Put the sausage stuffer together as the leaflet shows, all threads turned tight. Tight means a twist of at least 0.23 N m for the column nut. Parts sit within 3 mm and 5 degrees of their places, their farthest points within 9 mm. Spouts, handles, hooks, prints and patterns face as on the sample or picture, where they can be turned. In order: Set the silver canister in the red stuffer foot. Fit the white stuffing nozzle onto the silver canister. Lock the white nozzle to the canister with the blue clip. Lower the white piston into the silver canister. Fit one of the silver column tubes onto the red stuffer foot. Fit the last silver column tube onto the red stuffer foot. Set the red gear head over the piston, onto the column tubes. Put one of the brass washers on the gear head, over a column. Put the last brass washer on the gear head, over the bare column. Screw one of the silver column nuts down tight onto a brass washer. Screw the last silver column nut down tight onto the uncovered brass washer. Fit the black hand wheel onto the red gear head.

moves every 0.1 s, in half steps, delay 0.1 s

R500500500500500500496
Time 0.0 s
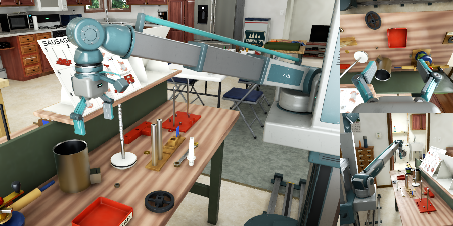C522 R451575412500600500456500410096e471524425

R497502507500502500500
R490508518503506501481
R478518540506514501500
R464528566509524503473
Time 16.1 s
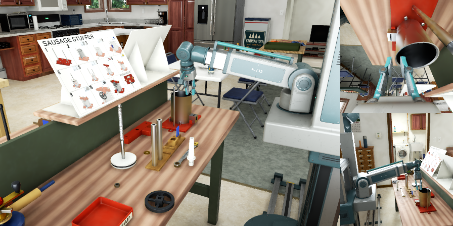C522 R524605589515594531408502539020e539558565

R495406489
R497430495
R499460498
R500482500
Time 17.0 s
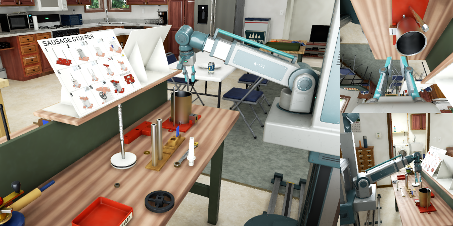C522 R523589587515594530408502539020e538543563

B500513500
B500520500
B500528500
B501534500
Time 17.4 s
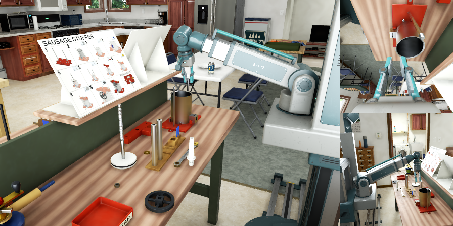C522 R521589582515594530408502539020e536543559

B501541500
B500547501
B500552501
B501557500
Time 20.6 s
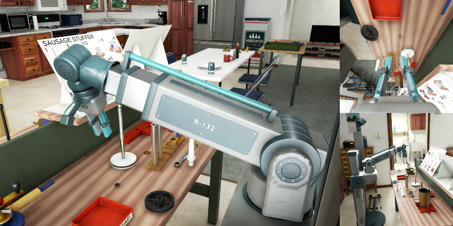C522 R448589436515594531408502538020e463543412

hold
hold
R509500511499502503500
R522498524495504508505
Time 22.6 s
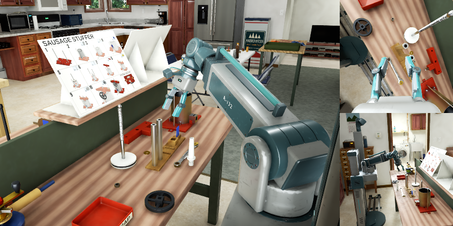C522 R502592485456589489440480577046e531548468

R595582536467518526500
R596588531464518526500
R595592529464516526500
R594596527466514524500
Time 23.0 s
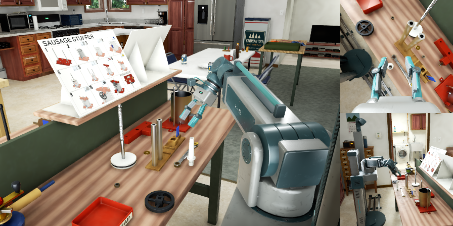C522 R517606491441578478451487586046e550562478

R583596522466514522500
R567594516470512520500
R535576506477508512500
R505554497
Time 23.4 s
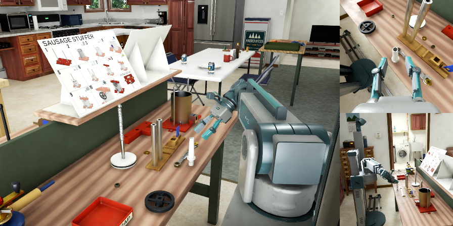C522 R530621495429564470458497591046e567581487

R488528493
hold
hold
R500502500500500500500
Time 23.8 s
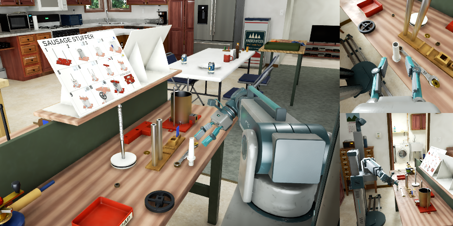C522 R529626494428562468459500591046e569588488

hold
R500500500
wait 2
R491508497
R480520491
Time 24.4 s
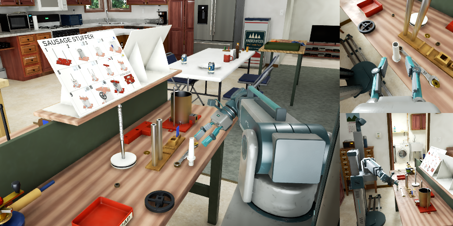C522 R529626494428562468459500591046e568588488

R466534484
R455542479
R452544477
R453540478
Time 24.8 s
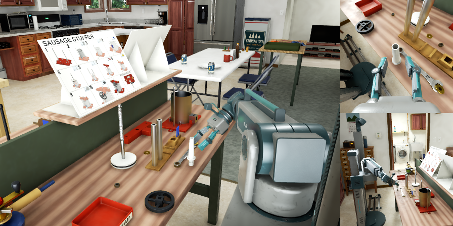C522 R525631492428561468459500591046e565592486

R460532483
R471524488
R484514494
hold
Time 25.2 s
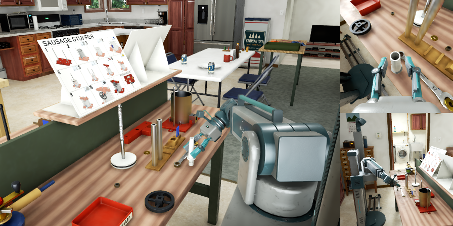C522 R518636489428561468459500591046e559596483

hold
hold
R500500500500500500465
hold
hold
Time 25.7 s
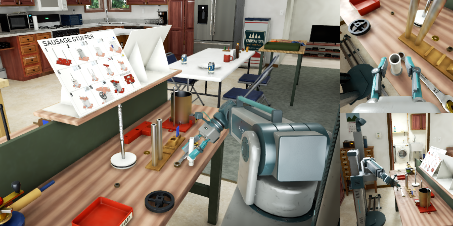C522 R517637489428562468459500591046e559597482

hold
hold
hold
hold
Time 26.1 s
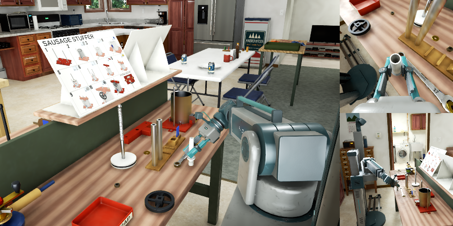C522 R517637489428562468459500591020e559597482

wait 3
R500490500
R500476500
R500454500
R499438498
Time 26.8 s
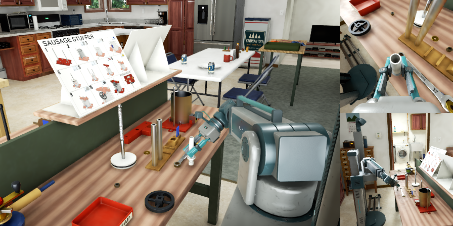C522 R517636489428562468459500591020e559596482

R499438498
R499448498
R500468500
hold
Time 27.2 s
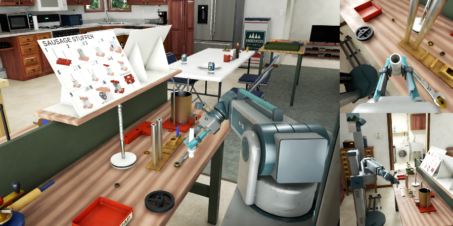C522 R517627489428562468459500591020e558588482

hold
hold
hold
B500503500
B501510500
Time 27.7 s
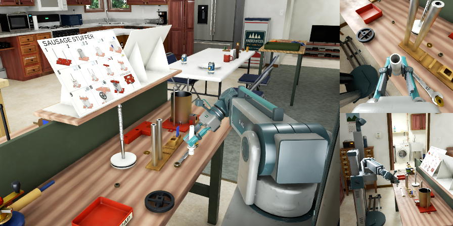C522 R517625489428562468459500591020e559587482

B501515500
B500513500
hold
hold
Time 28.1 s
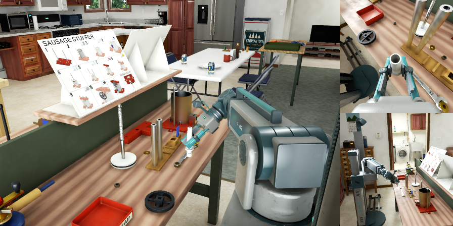C522 R515625484428562468459500591020e556587478

hold
hold
hold
hold
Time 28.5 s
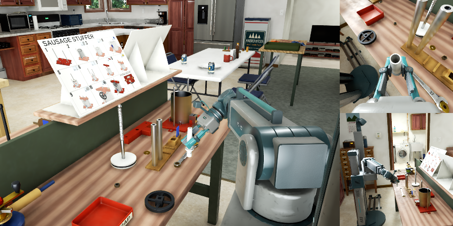C522 R515625484428561468459500591020e556587478

R501496502503498501500
R502492503510494501500
R503490505521490503500
R505490508530484507500
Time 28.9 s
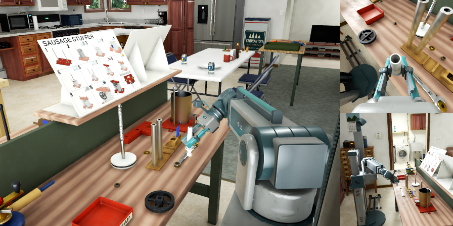C522 R515624485428562468458497591020e556586478

R510494515538480507500
R515498524540476507500
R522502538542476506500
R531506551542476506500
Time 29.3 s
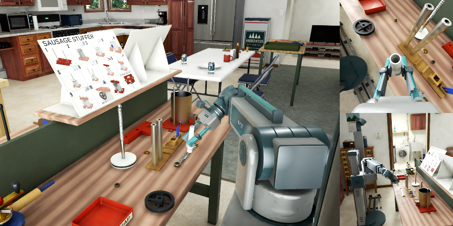C522 R517623487429566473448478583020e557584477

R539510568542476506500
R545516581544474505500
R550518589543474503500
R553520597543474503500
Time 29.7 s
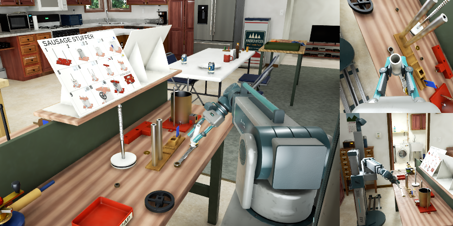C522 R523625498430569480439458567020e561584483

R559522602542474502500
R560524607542472502500
R562526610543472501500
R562526610543472501500
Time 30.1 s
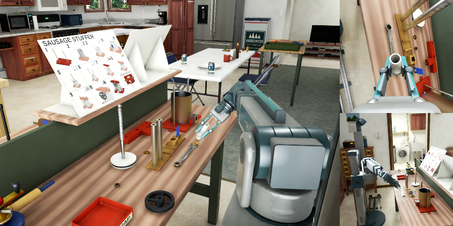C522 R532628515432572486431444545020e568585496

R562526610542474499500
R558526608542474499500
R553524601541472497500
R549524594541472497500
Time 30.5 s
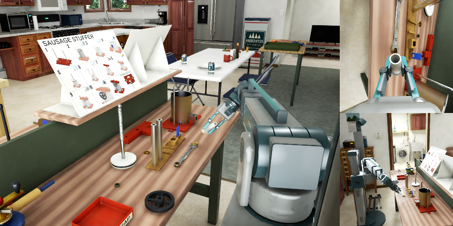C522 R542633532433574493426436520020e576588510

R543522589540472496500
R540522584540472496500
R534520578540470496500
R529518571540470496500
